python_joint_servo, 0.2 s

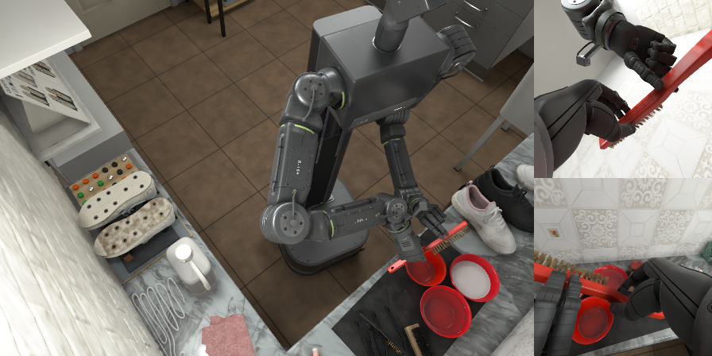R joints 69 38 -103 121 16 -62 132, 460 -16 249, 8 56 -82, 96 -25 -8, 9, tips 13 24 105, 14 54 106, 5 38 53, -8 36 47, -18 35 43. L joints -16 -7 -15 91 -11 53 -38, 450 51 281, 98 12 14, 7 49 -87, 13, tips 12 -26 105, 19 -52 105, 4 -53 105, -8 -35 48, -18 -34 44. Torso joints 862. Base. Camera 598 -549 1271, -45 20 -87, 40 92 0
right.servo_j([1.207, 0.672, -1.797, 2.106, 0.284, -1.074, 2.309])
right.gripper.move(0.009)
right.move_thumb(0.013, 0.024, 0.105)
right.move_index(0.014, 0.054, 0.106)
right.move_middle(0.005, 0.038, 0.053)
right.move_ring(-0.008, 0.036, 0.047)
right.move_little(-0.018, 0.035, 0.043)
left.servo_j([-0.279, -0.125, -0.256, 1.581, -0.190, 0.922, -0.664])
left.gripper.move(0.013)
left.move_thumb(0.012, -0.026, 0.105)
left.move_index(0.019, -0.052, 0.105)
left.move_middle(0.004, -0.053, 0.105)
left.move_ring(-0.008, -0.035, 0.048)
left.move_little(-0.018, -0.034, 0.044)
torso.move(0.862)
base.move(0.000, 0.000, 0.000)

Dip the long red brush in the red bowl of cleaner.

right.gripper.move(0.021)
right.move_thumb(0.013, 0.016, 0.105)
right.move_index(0.013, 0.063, 0.106)
right.move_middle(0.005, 0.037, 0.059)
right.move_ring(-0.008, 0.035, 0.052)
right.move_little(-0.017, 0.033, 0.047)
left.gripper.move(0.000)
left.move_thumb(0.015, -0.050, 0.096)
left.move_index(0.018, -0.040, 0.101)
left.move_middle(0.005, -0.043, 0.101)
left.move_ring(-0.009, -0.035, 0.047)
left.move_little(-0.018, -0.035, 0.043)
